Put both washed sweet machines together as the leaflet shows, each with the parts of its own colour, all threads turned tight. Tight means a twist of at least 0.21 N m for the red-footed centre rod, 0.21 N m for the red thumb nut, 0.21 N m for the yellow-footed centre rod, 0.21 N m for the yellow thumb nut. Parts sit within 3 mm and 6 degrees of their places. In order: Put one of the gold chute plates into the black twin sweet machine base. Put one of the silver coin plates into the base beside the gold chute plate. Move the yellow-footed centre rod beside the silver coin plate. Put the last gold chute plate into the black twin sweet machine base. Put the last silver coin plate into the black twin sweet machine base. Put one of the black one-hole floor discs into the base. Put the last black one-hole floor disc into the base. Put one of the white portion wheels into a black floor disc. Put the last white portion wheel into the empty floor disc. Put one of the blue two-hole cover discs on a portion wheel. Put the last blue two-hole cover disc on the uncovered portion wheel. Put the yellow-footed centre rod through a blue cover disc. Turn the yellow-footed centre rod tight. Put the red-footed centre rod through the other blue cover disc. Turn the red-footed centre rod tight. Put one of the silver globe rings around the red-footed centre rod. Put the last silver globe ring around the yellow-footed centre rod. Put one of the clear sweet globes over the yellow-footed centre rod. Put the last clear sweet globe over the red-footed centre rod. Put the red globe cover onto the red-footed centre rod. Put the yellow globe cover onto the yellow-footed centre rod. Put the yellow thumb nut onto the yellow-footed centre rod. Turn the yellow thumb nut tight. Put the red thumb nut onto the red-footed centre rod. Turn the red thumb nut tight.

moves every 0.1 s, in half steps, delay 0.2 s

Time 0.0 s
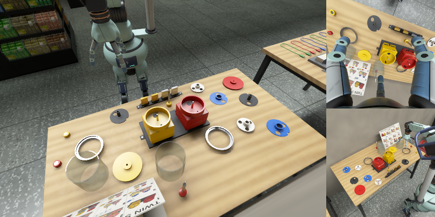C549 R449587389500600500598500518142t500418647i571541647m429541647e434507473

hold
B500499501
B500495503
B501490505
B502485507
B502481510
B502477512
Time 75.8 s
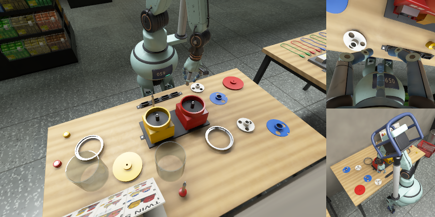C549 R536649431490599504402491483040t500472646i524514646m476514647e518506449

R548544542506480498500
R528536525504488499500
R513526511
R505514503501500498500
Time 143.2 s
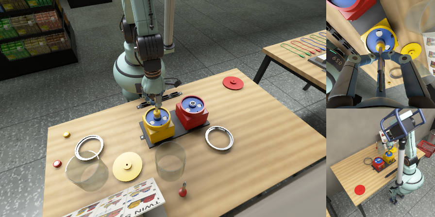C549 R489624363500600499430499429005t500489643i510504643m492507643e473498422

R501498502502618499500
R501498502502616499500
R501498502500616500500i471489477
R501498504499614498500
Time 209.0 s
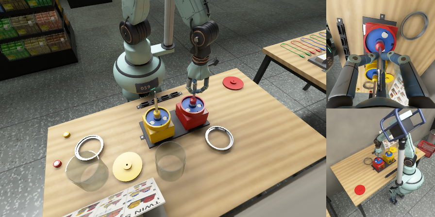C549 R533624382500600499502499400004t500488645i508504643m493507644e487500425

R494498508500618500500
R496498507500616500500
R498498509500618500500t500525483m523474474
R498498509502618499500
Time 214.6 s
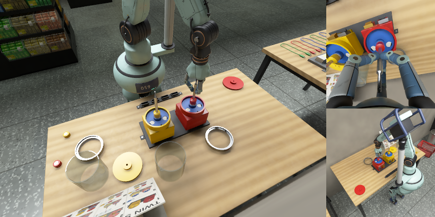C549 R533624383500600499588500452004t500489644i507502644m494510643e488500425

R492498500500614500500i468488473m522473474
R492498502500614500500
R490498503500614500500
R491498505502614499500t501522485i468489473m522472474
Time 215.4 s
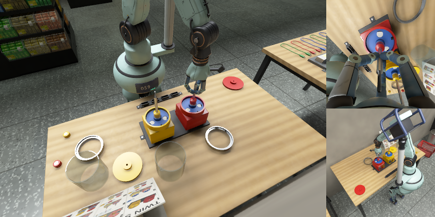C549 R533624382501600499448500415004t500489644i507502644m494509643e488501424

R495498510502574501500
R496498509502564501500t501523485i467492473m521471473
R496498509500564500500
R497498511500556500500
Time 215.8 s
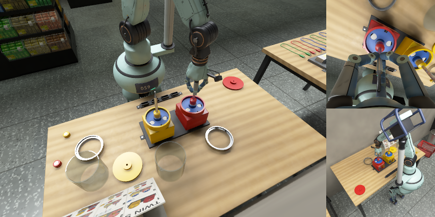C549 R533624381501600499405500469004t500488644i507502644m493508643e487500425

R499498511500548500500t501523485i467492474m521471473
R501498510501538502500t501524485m521470473
R501498510501528502500t501524485i467493474
R500498508502516499500t501524484
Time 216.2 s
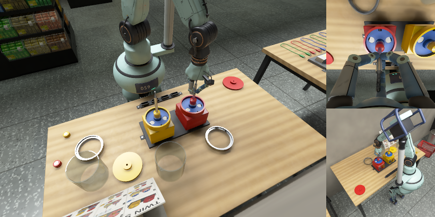C549 R532624382501600499401501515004t500488644i507503644m493508643e487500425

Rt501524484
Rt501524484
R503498510t501524484m521471473
R503498510501502502500t501524484
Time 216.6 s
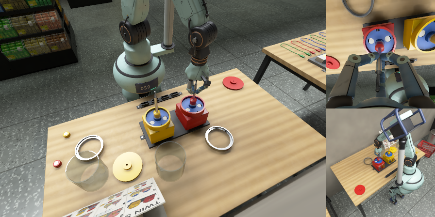C549 R532624382501600499403501525004t500488645i506503644m492507644e487500425

R503498510500516500500t501524484i468492475
R503498510500530500500t501524484
R503498510500532500500t501524484i470491475m524472472
R505498509500528500500t501524484i479487480m525473471
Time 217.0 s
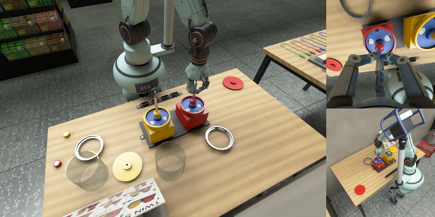C549 R532624381501600499406501534004t500488645i504505643m489505644e487500425

R500498508502516501500t500525484i493481488m530499482
R496496509i499483495m528505486
Ri498483494m528504485
hold
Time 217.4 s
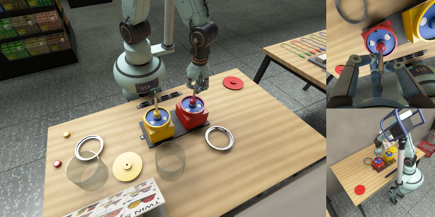C549 R533624382501600499413501549014t500491644i482506631m490486638e487500425

Rt500520487i499486495m526502486
Rt500513492i505489500m520505491
Rt500501497i519498509m506513501
Rt500489502i531505514m493520507
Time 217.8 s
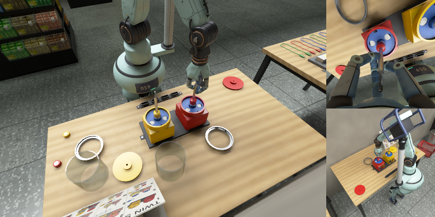C549 R533624382501600499413501549014t500491645i483506632m490486639e487500425

Rt500488502i534507514m491521507
Rt500491500i532507510
Rt500497500i521503504m496508502
Ri505499501
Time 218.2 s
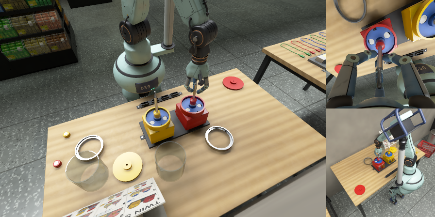C549 R533624383500600499413501549013t500482646i506510644m486502645e487500425

R500500500500498500500i498498499m499503500
R500500500502490499500i495498499
R500502500506482498500t500498500i499500499m497502500
R499504498512468497500
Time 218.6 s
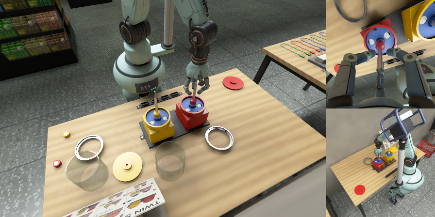C549 R533624383500600500412500548029t500478647i521511647m481510647e487500425

R498504499513456494500t500496500i502502500m497502500
R499502498514452492500i502502500
R500502500514452490500t500495500i503502500m497502500
R499504498515450487500t500497500i503502500m497502500
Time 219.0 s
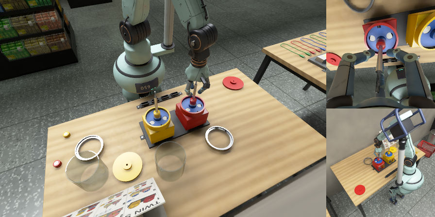C549 R532625383502600508403501523033t500475647i522512647m479512647e488501423

R499506498517452487500t500497500i503502500m497502500
R497512497525460485500
R498520494532472480500
R498528494533486484500
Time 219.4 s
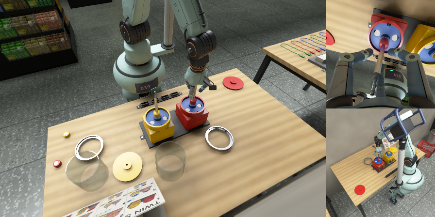C549 R532626383506597522401509488041t500471647i525514647m475514647e489503418

R498534494528496490500
R499536498517500493500
R500534500506500498500
R501528502
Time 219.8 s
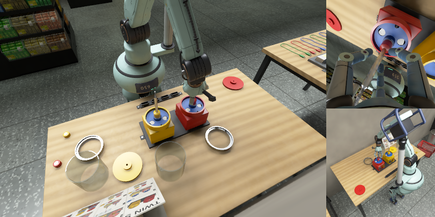C549 R532632382513589544404522482042t500471647i525515647m475515647e492511406

R500522500
R500512500
R500504500
hold
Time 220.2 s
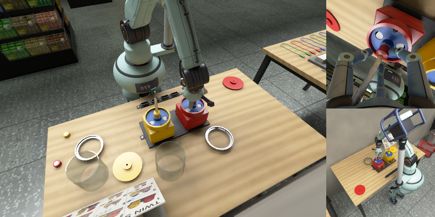C549 R532638383513588545404523482043t500471647i526515647m475515647e494515401

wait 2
R499506498
R501510496499500498500
R503512495
R503510495
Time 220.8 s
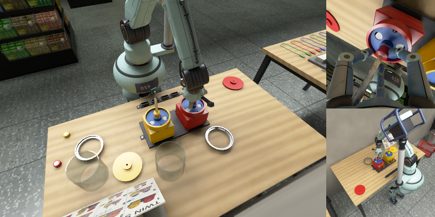C549 R532638382513588545404523482043t500471647i526515647m475515647e494516401

R501506498
hold
Rt500506500i494497500m505497500
Rt500512500i489494500m510494500
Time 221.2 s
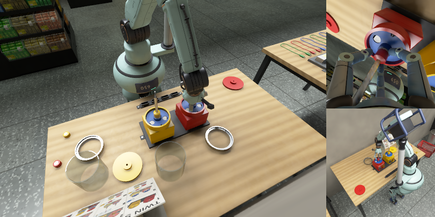C549 R533640382513588545404524482043t500471647i526515647m475515647e495517399

Rt500512500i489493500m510494500
Rt500501499i496497498m503498499
Rt500504496i492495494m506497495
R501502502500502500500t500505496i491494494m507496495
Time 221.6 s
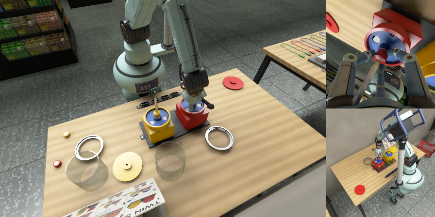C549 R533640381513589545404524482031t500478648i521513648m480511648e495517400

Rt500512496i486491494m512494495
R500498500500504500500m512493496
R500500500500508500500t500512496i485490494m513492495
R498502501500510500500t500513495i484489492m514491493
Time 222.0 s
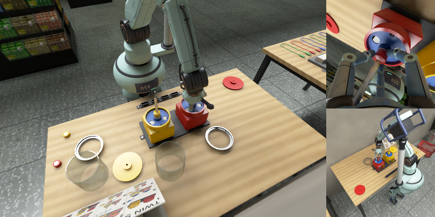C549 R533641382514589544404523483030t500477646i520512646m481511646e495517400

R498502501502512499500i483489492m515490493
R500502500502514499500t500515494i482489491m516490492
R500502500500516500500t500516493i481489490m517490491
R500502500500518500500t500517493i480488490m518489491
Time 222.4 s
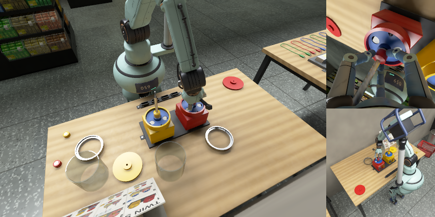C549 R533640382517589543403523490028t500478647i520511647m481511646e494516400

R498502501500518500500t500517492i479488489m519488490
R498502501500518500500t500518492i478487489m520487489
R500502500500518500500t500519491i478487488m521487488
R498502501500518500500i477486487
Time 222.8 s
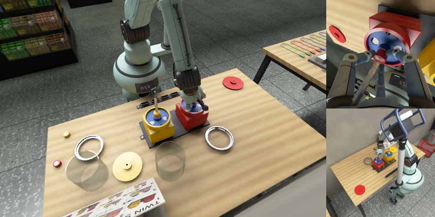C549 R533641382522589541403523501028t500478647i520512647m481511646e492515401

R498502501502516499500t500521490i476485486m523486486
R500500500502516499500
R498500501500518500500t500522489i474484485m525485485
R498502501500518500500t500523488i473484484m525484484
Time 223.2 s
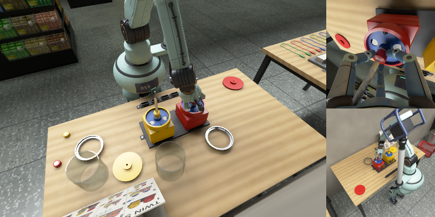C549 R532641382527589537404524515027t500478647i519511646m481511646e491514401

R498502501500518500500t500524488i473483483m526484483
R500500500502518499500t500525487i472483482m527483482
R500500500501516498500i471483481m528483481
R498502501499516498500t500526486i470482481m529482481
